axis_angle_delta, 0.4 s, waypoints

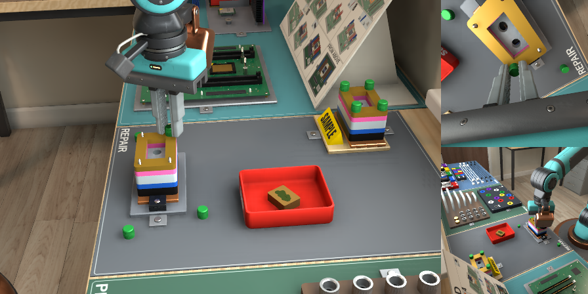R 517 308 81, -1 0 -100, -100 3 1, 14. Camera 851 -328 506, -31 78 -55, 94 35 -3

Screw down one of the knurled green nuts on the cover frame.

position: 0.0 0.0 0.0; rotation: 0.00 0.00 -1.00 58.8; gripper: 0.0
